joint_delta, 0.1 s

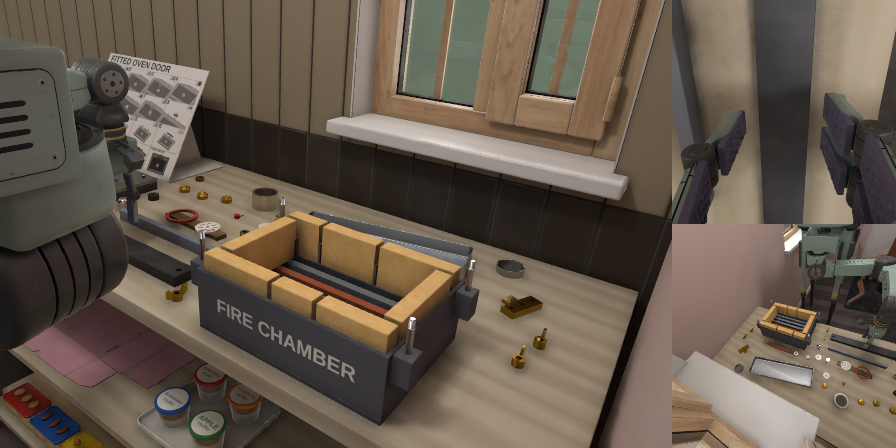R joints -101 94 85 100 85 95 91, 548 401 65, 0 0 -100, -100 0 0, 55. Torso joints 613. Base. Camera 57 -407 463, 76 51 -41, 57 -82 6

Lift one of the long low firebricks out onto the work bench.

R505530461507462531549487 B500500500
